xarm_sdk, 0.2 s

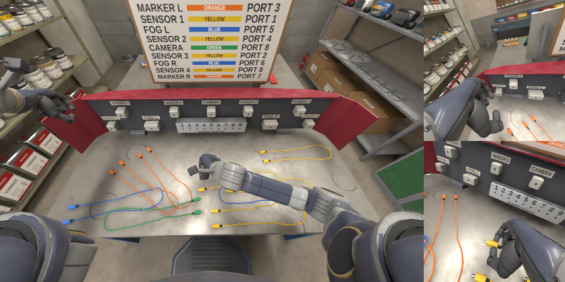R 387 48 863, -4 38 -93, 99 11 0, 2, tips 18 34 106, 19 58 108, 6 43 64, -9 41 57, -21 41 52. L 473 445 1105, 19 -33 -93, -86 -51 0, 15, tips 17 -26 106, 17 -68 107, 6 -43 74, -10 -40 66, -22 -39 59. Base. Head 0 52. Camera 108 2 1434, 61 0 -79, 0 -100 0
right.set_servo_cartesian([386.7, 48.4, 863.2, 179.8, -22.1, 96.2])
right.set_gripper_position(14)
right.move_thumb(18.3, 34.1, 105.8)
right.move_index(19.0, 58.0, 107.9)
right.move_middle(6.3, 43.3, 64.0)
right.move_ring(-9.5, 40.6, 57.3)
right.move_little(-21.4, 40.7, 52.0)
left.set_servo_cartesian([473.1, 444.8, 1104.8, 179.8, -22.1, -59.3])
left.set_gripper_position(134)
left.move_thumb(16.7, -25.5, 106.3)
left.move_index(17.3, -67.9, 107.5)
left.move_middle(6.1, -43.3, 74.0)
left.move_ring(-9.7, -40.1, 66.0)
left.move_little(-21.6, -38.6, 59.3)
base.move(0.0, 0.0, 0.0)
head.move(-0.1, 52.0)

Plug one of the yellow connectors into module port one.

right.set_servo_cartesian([386.7, 48.3, 874.6, 179.8, -22.2, 96.2])
right.set_gripper_position(0)
right.move_thumb(19.3, 41.4, 102.4)
right.move_index(20.4, 49.5, 103.5)
right.move_middle(6.3, 44.3, 62.7)
right.move_ring(-10.4, 41.7, 56.3)
right.move_little(-21.4, 41.7, 51.0)
left.set_servo_cartesian([473.1, 444.7, 1104.6, 179.8, -22.1, -59.3])
left.set_gripper_position(135)
left.move_index(17.2, -68.6, 107.5)
left.move_middle(6.0, -43.2, 74.6)
left.move_ring(-9.8, -40.2, 65.9)
left.move_little(-21.4, -38.6, 59.9)
base.move(-0.2, 0.2, 0.0)
head.move(-0.3, 52.0)
